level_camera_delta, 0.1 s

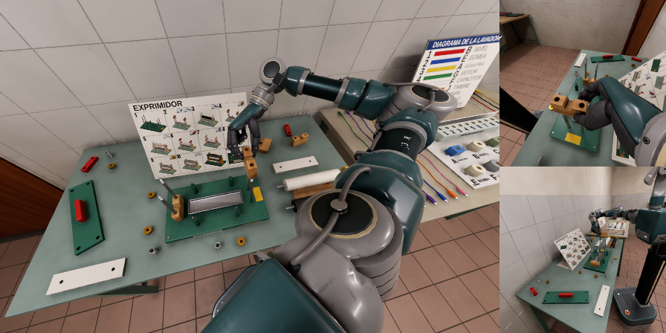R -11 367 317, 12 81 -57, -98 0 -21, 19, tips 15 28 124, 24 61 125, 6 62 125, -11 43 56, -22 42 51. Base. Head -44 53. Camera 603, 0 80 59, 100 0 0

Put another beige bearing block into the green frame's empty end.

R501505500500501500485t503522493i498488496m499492497r500500500l500500500 B500500500
